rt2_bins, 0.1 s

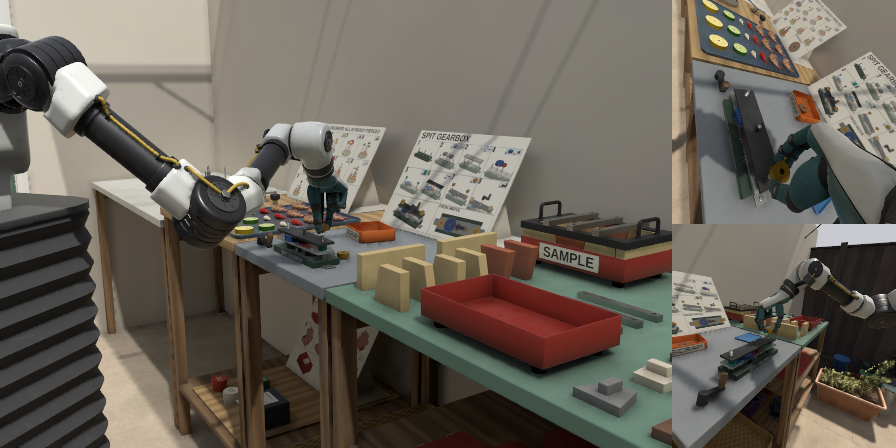R 515 -432 91, 1 0 -100, 99 13 1, 21, tips 15 26 124, 24 62 125, 6 62 125, -10 43 56, -22 42 51. Base. Camera -783 -1009 386, 90 38 -20, 38 -92 -1

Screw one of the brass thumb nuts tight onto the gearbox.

0 128 128 125 128 128 128 237 128 128 128 128 128 128 128 128 128 128 128 128 128 128 128 128 128 128
